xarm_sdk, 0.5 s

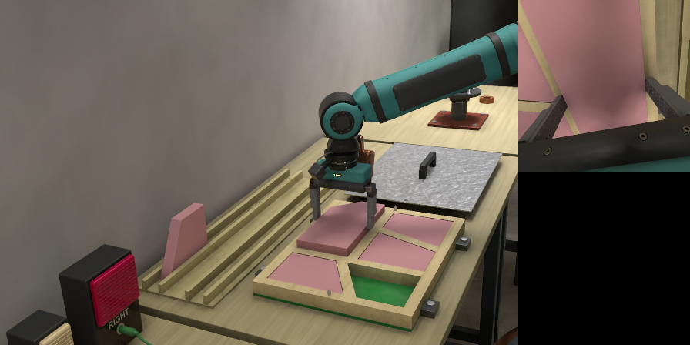R 582 201 49, -1 0 -100, 100 -10 -1, 110. Base. Camera 220 1420 646, 38 -85 -36, -92 -39 -6
arm.set_servo_cartesian([582.4, 201.3, 48.8, -179.6, 0.0, 84.4])
arm.set_gripper_position(850)
base.move(0.0, 0.0, 0.0)

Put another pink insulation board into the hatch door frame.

arm.set_servo_cartesian([582.7, 207.7, 63.0, -180.1, -0.3, 84.4])
base.move(0.0, -0.1, 0.0)
